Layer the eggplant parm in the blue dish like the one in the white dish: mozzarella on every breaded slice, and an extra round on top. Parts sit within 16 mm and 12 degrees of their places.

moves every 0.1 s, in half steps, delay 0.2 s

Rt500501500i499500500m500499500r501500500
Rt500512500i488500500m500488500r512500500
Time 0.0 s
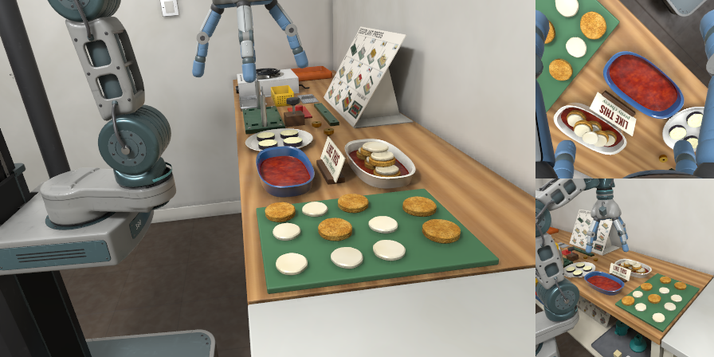C524 R491522429500600500497500600161t500407658i593500658m500593658r407500658e425487430

R502502499
Rt500511499i489500499m500489499r511500499
Rt500510499i490500499m500490499r510500499
Rt500511500i489500500m500489500r511500500
Rt500513500i488500500m500488500r512500500
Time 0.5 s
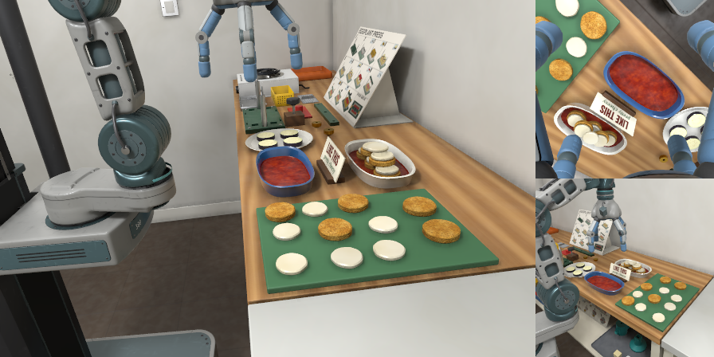C524 R491522429500600500497500600142t500420657i581500658m500581658r419500658e425487430

Rt500513500i488500500m500488500r512500500
Rt500512500i488500500m500488500r512500500
Rt500512500i488500500m500488500r512500500
Rt500512500i488500500m500488500r512500500 B502500498
Rt500512500i488500500m500488500r512500500 B511500488
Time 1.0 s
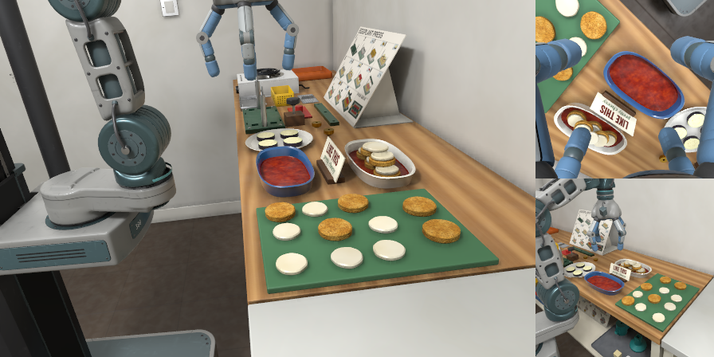C524 R491522429500600500497500600109t500437657i565500658m500565658r435500658e425487430

Rt500506500i488500500m500488500r512500500 B524499472
Rt500505500i495500500m500495500r505500500 B532499461
Rt500503500i495500500m500495500r505500500 B530499465
Rt500504499i494500499m500494499r506500499 B517500481
Rt500501500i498500500m500498500r502500500
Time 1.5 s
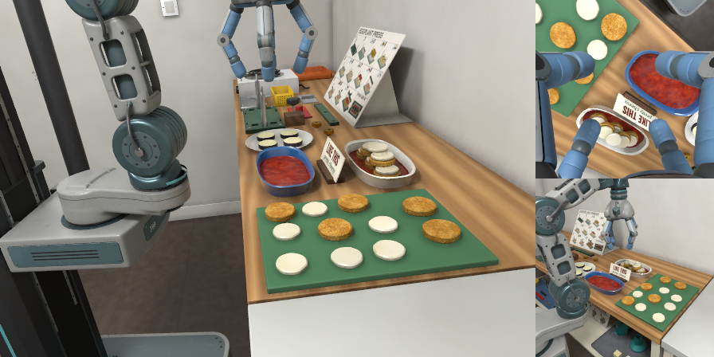C524 R501523419500600500506500600079t500452657i549500658m500549658r451500658e433487426

Rt500507499i489500498m500489498r511500498
Rt500500501i499500500m500499500r501500500
Ri501500500m500501500r499500500
Ri504500501m500504501r496500501
Rt500499500
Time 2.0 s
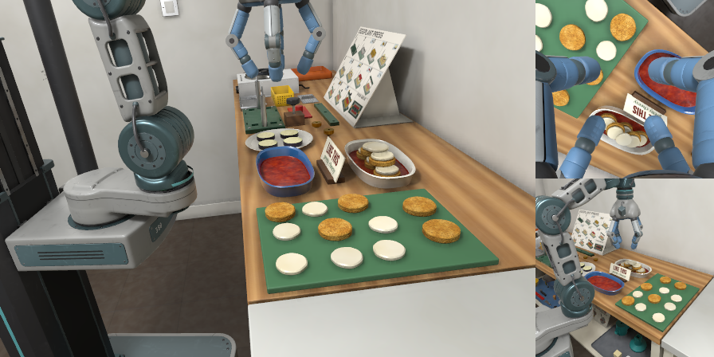C524 R503522417500600500508500600067t500457657i542500657m500542657r458500657e437487424

hold
hold
R498514499500508500500
R497532497500514500500
R494548495500520500500
R492562494500522500500
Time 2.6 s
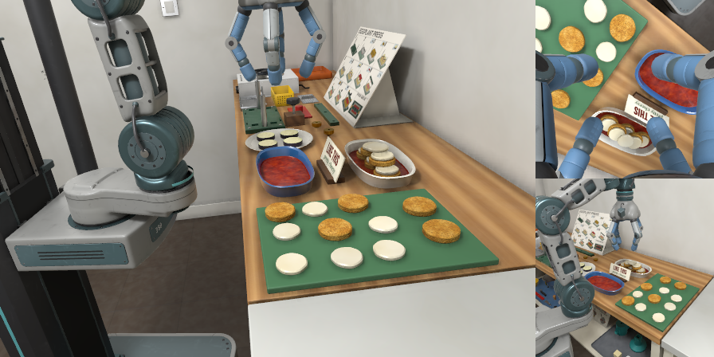C524 R502524417500600500511500599072t500455658i546500658m500546658r454500658e437487424

R489578493500524500500
R489590493500526500500
R491596492499528498500
R491596492499528498500
R491596492500526500500
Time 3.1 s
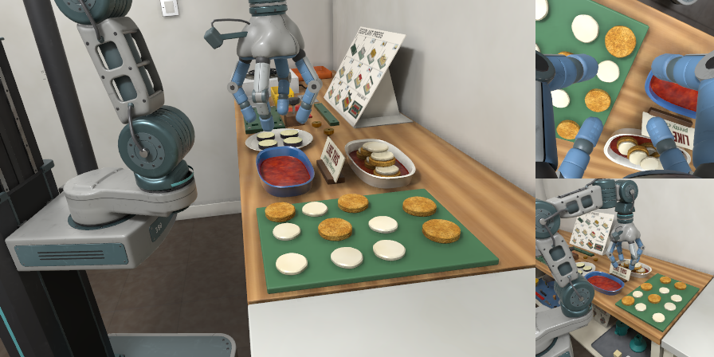C524 R500544415499600500532500595072t500455658i546500658m500546658r454500658e430488426

R492592494500526500500
R495580497500526500500
R496566499499524498500
R498550499499520498500
R499536498500516500500
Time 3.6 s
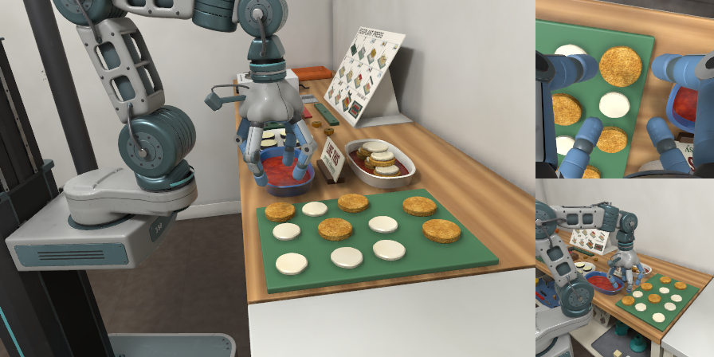C524 R498568414499600500555500584072t500455658i546500658m500546658r454500658e429488427

R500518500500510500500
hold
hold
hold
hold
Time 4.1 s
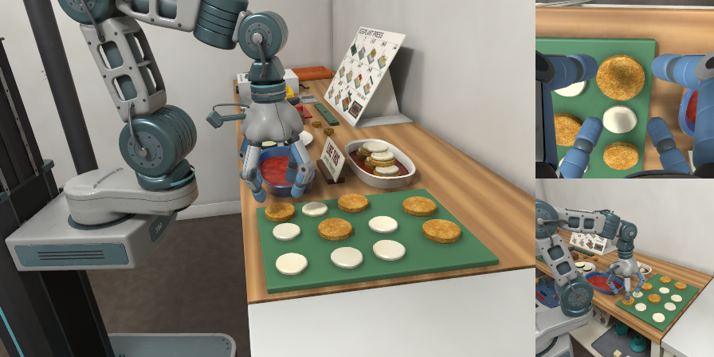C524 R498575414500600500563500578072t500455658i546500658m500546658r454500658e430488428

R503516497
R505534494
R505546494
R505546496t500501500i498500500m500498500r502500500
R501538498
R502528499i499500500m500499500r501500500
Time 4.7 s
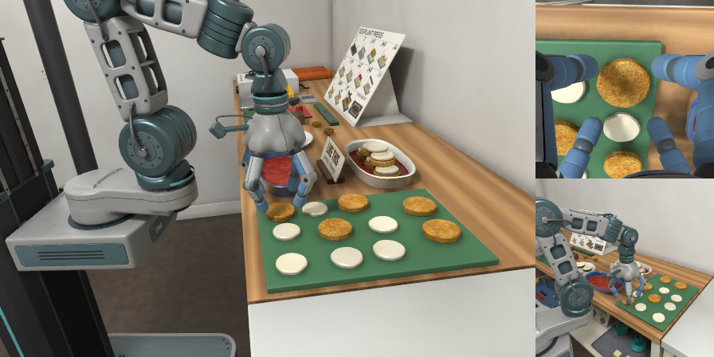C524 R499579413500600500563500578072t500455658i546500658m500546658r454500658e434487427

R500518500t500506498i492500498m500492498r508500498
R500510500t500501500i499500500m500499500r501500500
R500508500t500501500
hold
Rt500498501
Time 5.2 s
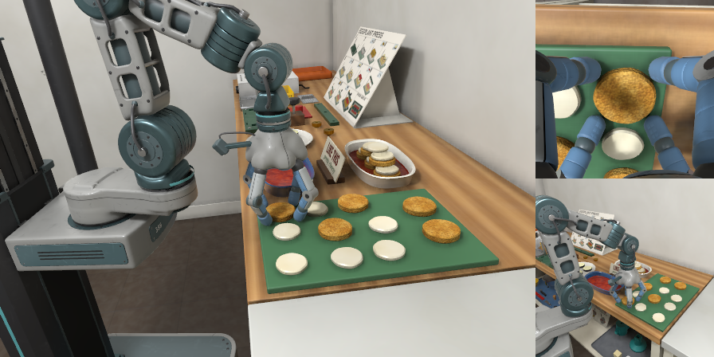C524 R499587413500600500563500578064t500459657i542500657m500541657r458500657e437487426

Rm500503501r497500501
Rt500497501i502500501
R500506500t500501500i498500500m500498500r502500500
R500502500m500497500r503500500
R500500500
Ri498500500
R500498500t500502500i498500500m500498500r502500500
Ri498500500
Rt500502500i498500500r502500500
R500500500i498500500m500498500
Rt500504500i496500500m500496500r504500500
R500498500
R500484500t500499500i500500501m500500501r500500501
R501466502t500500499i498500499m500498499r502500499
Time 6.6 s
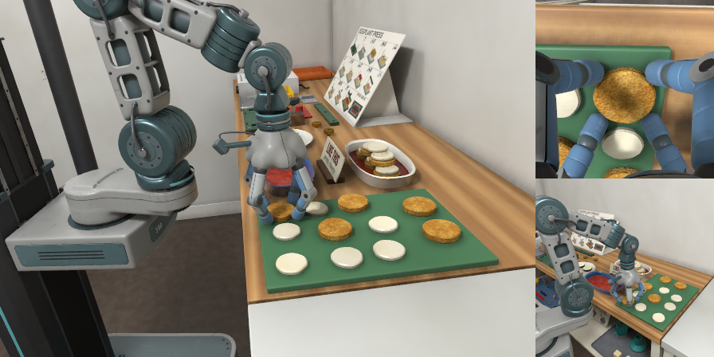C524 R499587413500600500563500578056t500462657i538500657m500537657r463500657e437487426

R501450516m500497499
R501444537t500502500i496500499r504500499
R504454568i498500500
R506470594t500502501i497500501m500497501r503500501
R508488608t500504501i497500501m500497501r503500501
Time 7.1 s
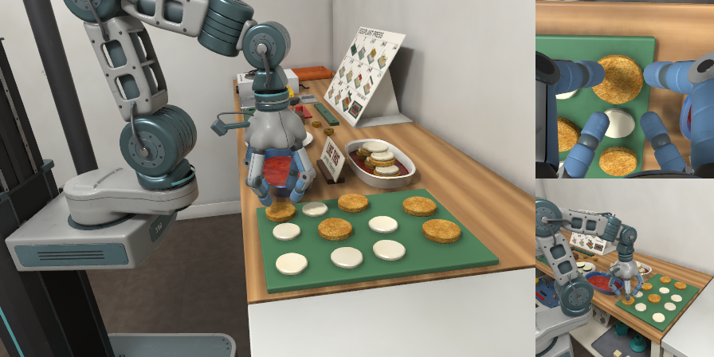C524 R499577416500600500563500578053t500463657i536500657m500535657r465500657e432488428

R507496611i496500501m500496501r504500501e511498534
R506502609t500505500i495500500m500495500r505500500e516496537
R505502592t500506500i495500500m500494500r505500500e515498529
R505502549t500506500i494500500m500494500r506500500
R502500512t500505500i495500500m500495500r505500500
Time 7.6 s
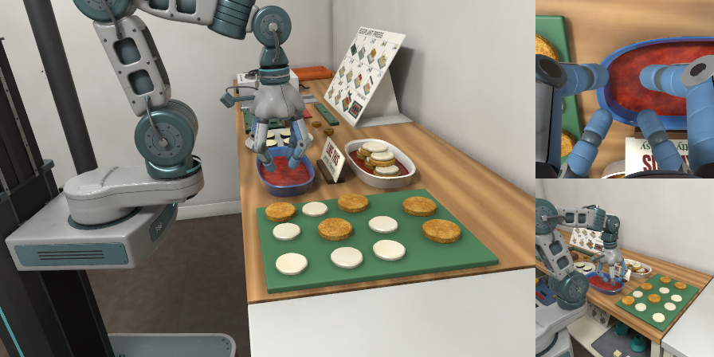C524 R501573443500600499563500578044t500467658i531500658m500530658r470500658e432488436

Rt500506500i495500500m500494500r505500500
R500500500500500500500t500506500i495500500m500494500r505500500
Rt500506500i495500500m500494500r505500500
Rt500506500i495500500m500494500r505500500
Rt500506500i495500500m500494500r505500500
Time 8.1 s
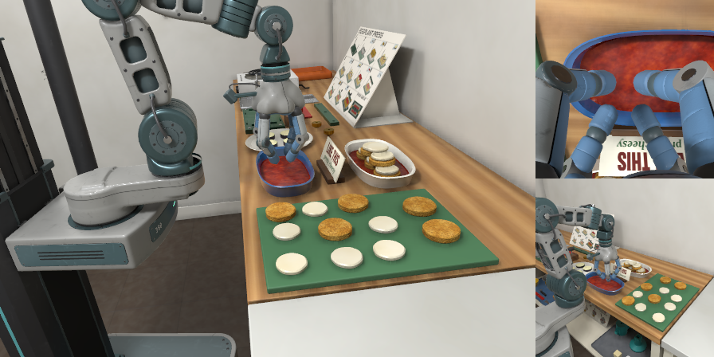C524 R502573450500600500563500578027t500477658i524500658m500522658r477500658e434488438

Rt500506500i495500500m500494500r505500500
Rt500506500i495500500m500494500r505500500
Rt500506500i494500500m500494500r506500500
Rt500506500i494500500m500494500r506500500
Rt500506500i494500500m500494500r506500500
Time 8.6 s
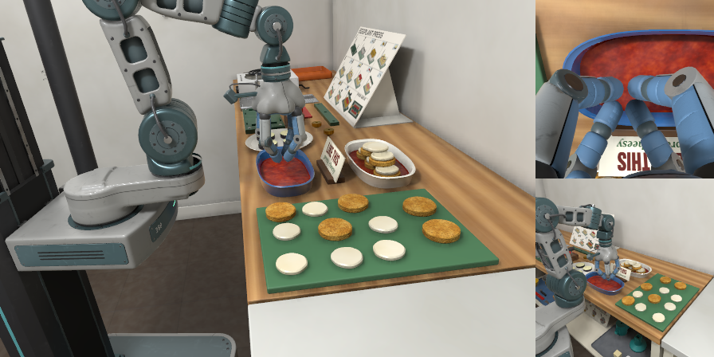C524 R502573450500600500563500578009t500486658i517500658m500514658r485500658e434488438

R499494498t500489499i509500499m500512499r490500499
R500480494t500479499i521500499m500524499r478500499
R499474477t500464501i531500499m500530499r470500499
R497480449t500475499m500526499r474500499
R495488422t500485499
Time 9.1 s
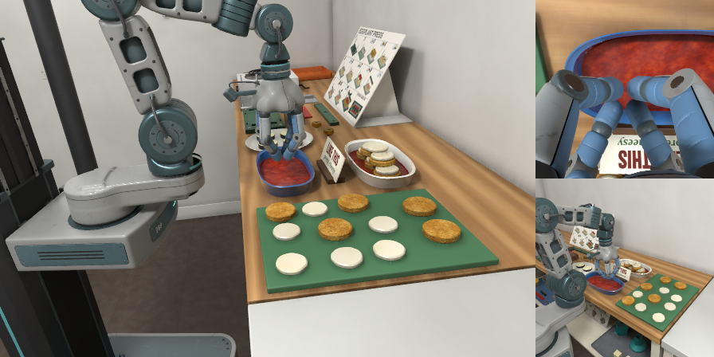C524 R502572449500600500563500578020t500480658i520500658m500519658r480500658e433488438

R492494404
R494502397
R493512395i501500500
R495526408m500501500
R495542430
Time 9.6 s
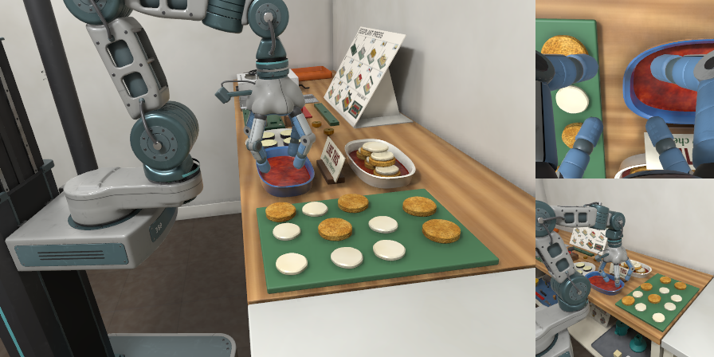C524 R500569429500600500563500578071t500455657i545500658m500545657r455500657e430489432

R497548455
R499544477
R500530492
R500514500
hold
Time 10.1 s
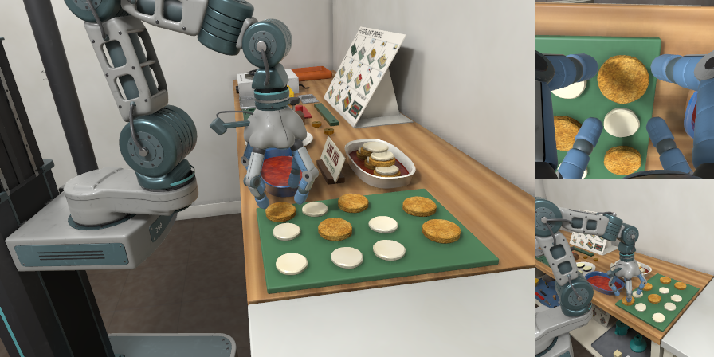C524 R499579413500600500563500578072t500454657i545500658m500545657r454500657e434488427

R500500500
hold
R500502500i499500500
R500512500t500502499i496500499m500497499r503500499
R500524500t500504500i497500500m500497500r503500500
R500528500t500502500i497500499
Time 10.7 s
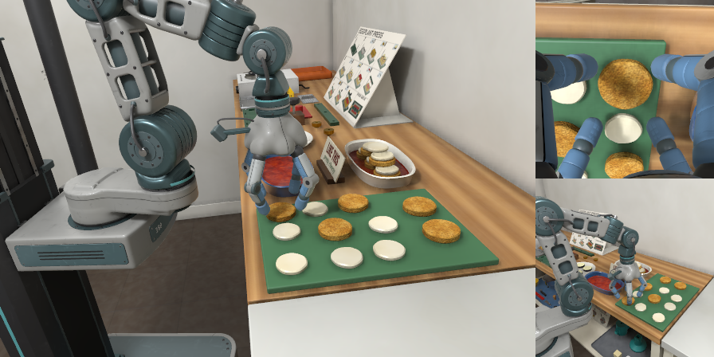C524 R499581412500600500563500578072t500454657i545500658m500545657r454500657e434487427

R500524500t500501500i498500500m500498500r502500500
R500516500m500499500r500500501
R500506500t500502500i497500500m500498500r502500500
Rt500501500i499500500
Rt500502500i498500500m500497500r503500500
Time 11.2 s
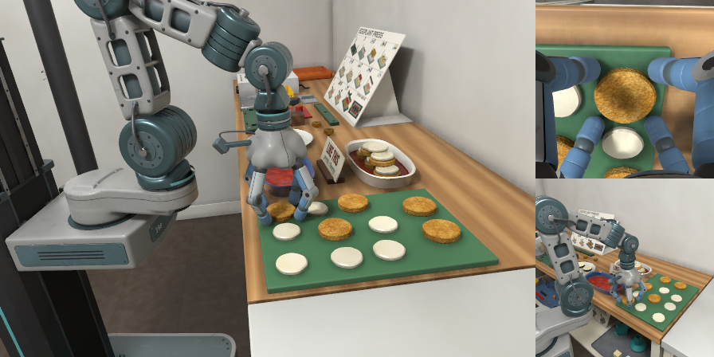C524 R499587413500600500563500578066t500457657i541500657m500542657r457500657e437487427

Ri498500500m500497500r503500500
Rt500503500i497500500
Rt500504500i496500500m500496500r504500500
Rt500504500i496500500m500496500r504500500
Rt500504500i496500500m500496500r504500500
Rt500501500i501500500m500501500r499500500
Ri497500499m500497499r503500499
hold
Rt500501499r504500499
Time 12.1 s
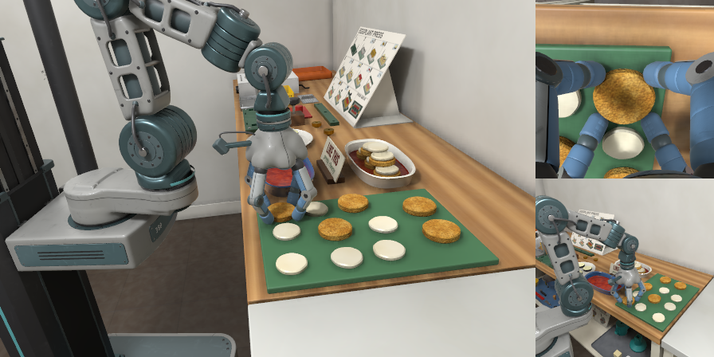C524 R499587413500600500563500578055t500463657i536500657m500537657r462500657e437487427

hold
Rt500502500
hold
hold
R500484500
R501466502
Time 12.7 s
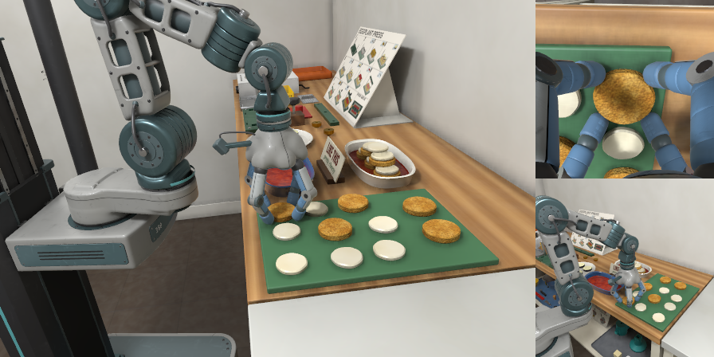C524 R499587413500600500563500578055t500463657i536500657m500537657r463500657e437487427

R501448516
R501442537
R504454568
R506470594
R506486609
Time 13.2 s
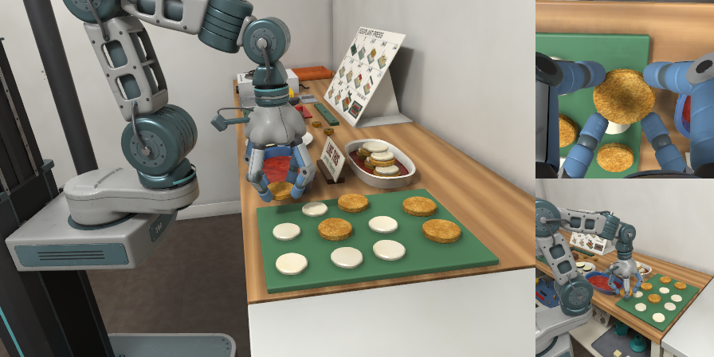C524 R500576418500600499563500578055t500463657i536500657m500536657r463500657e432488429

R507496611
R507502611
R506504609502500499500
R505508597
R506512580
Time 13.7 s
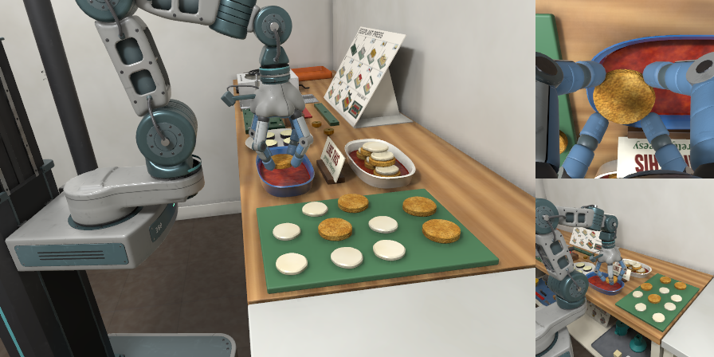C524 R502573446500600499563501578054t500463657i536500657m500536657r463500657e433488436

R504518555
R502522533
R500516513
hold
hold
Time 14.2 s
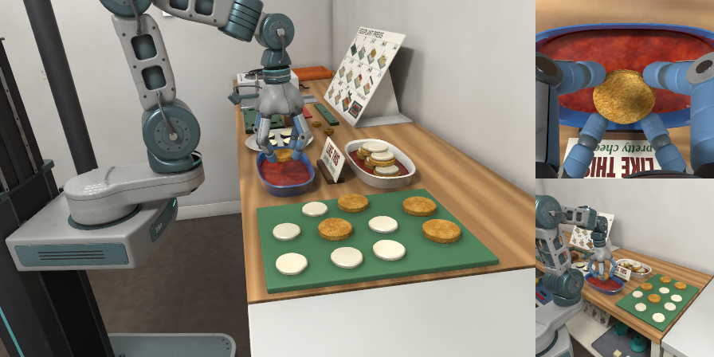C524 R503578462500600499563500578054t500463657i536500657m500536657r463500657e438487442

hold
hold
R500512500
R500526500
R500536500
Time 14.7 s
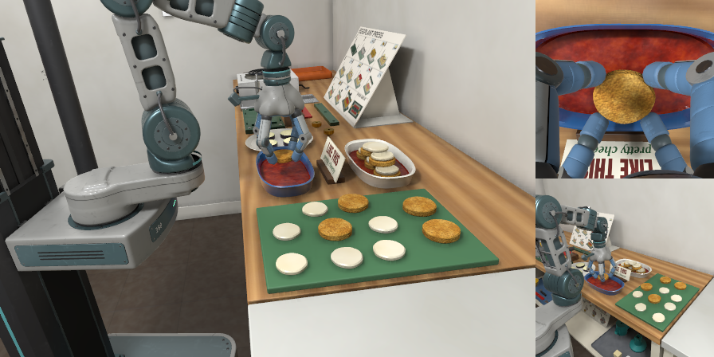C524 R503578462500600500563500578054t500463657i536500657m500536657r463500657e438487442

R500538500
R500530500
R500522500i498500500m500498500r502500500
Rt500501500i499500500m500499500r501500500
Rt500499500i501500500m500501500r499500500
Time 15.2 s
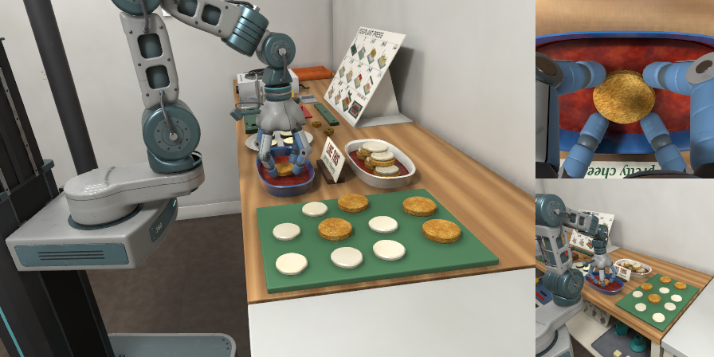C524 R503587463500600500563500578054t500463657i536500657m500536657r463500657e442487443

Rt500497500i503500500m500503500r497500500
hold
Rm500501500
Rt500499500i502500500m500501500
hold
Rm500501500
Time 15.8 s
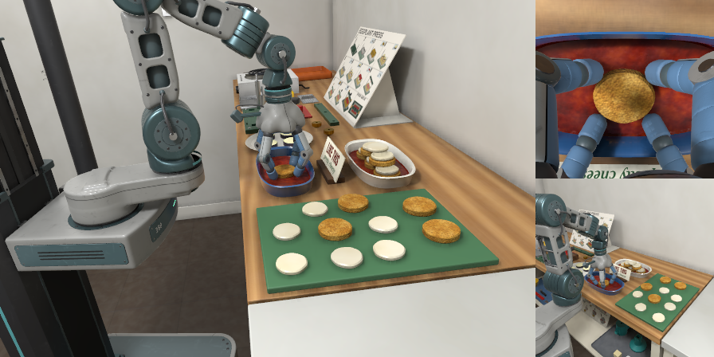C524 R503587463500600500563500578060t500460658i539500657m500539657r460500657e443487443

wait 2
R500484500
R499466498t500494500i506500500m500506500r494500500
R503446489
R508438472
R520450444r498500500e491502486
R533470417501500502500
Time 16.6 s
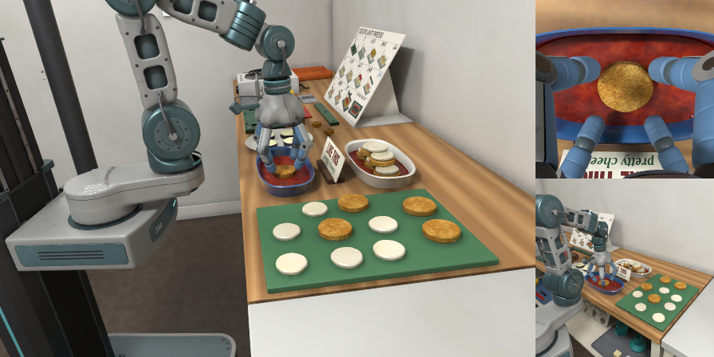C524 R503581462500600500563500578069t500456658i543500657m500543657r456500658e439487442

R543486403
R552494403
R557498407
R563502412
R568504416
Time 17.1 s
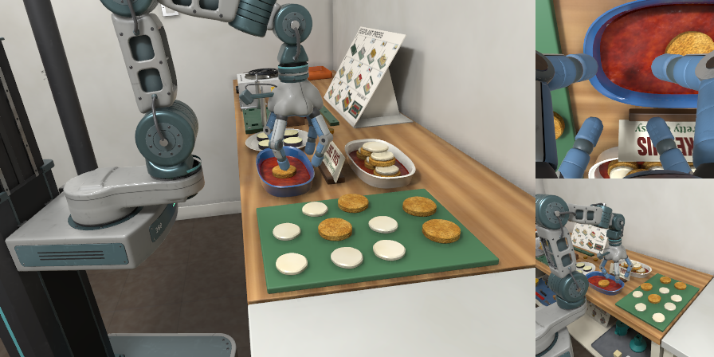C524 R512573441499600501563500578072t500454658i545500657m500545657r455500658e443487436

R571508424
R567518438
R557526453
R537530472
R519530488
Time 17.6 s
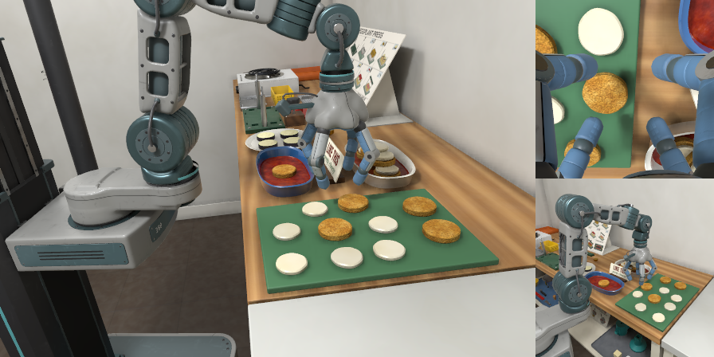C524 R529575420499600501563500578072t500454658i545500657m500545657r455500658e461488428

R507518496
hold
hold
R499500502
hold
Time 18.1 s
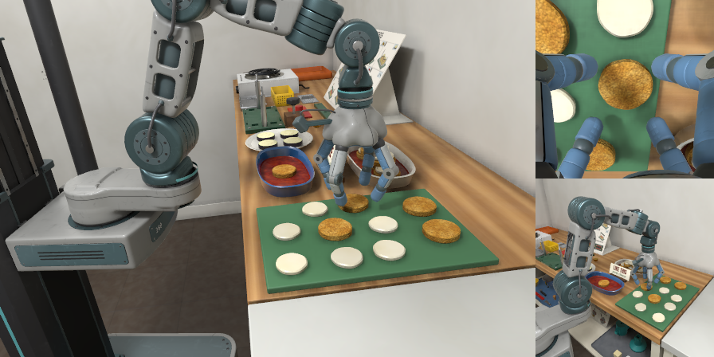C524 R534581416499600500563500578072t500454658i545500657m500545657r455500658e468490426

R500508500t500503499i497500499m500497499r504500499
R500520500
R500528500t500501500i498500500m500498500r502500500
R500528500t500501500i498500500m500498500r502500500
R500520500t500500501i500500501m500500501r501500500
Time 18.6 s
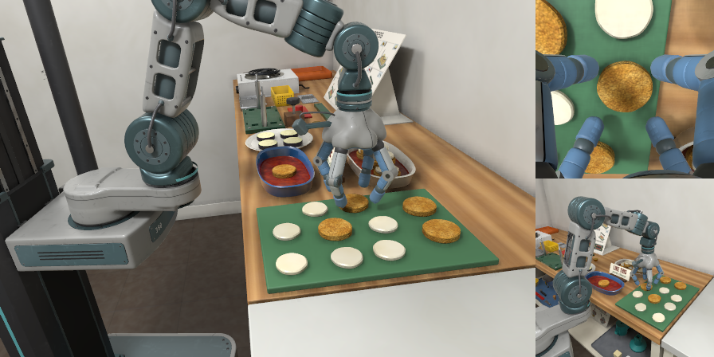C524 R534583416500600500563500578069t500456657i544500657m500544657r457500657e468491426

Rt500502500i498500500m500498500r503500500
Rt500501500r502500500
Rt500502500i497500500m500497500r503500500
Ri497500500m500497500
Rt500504500i496500500m500497500r503500500
Rt500505500i496500500m500496500r504500500
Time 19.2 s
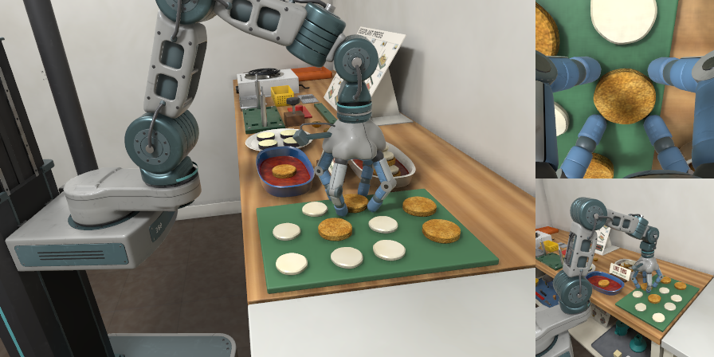C524 R534587416500600500563500578065t500458657i541500657m500541657r460500657e470491425

Ri496500500m500496500
Rt500504500i496500500m500496500r504500500
Rt500504500i501500500m500500501r499500500
Rt500502499i497500499m500498499r502500499
Rt500501499m500497499r503500499
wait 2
